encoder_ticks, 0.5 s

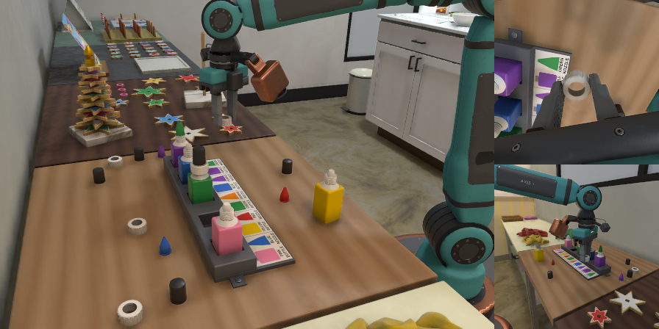R joints 10 1 102 0 78 -139, 651 -110 114, 0 0 -100, -78 -63 0, 33. Base. Camera 717 821 454, -11 -89 -44, -99 12 2
2167,2057,3204,2047,2931,464,33,0,0,2048

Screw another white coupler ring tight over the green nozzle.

2103,2136,3053,2046,3002,252,23,0,0,2048
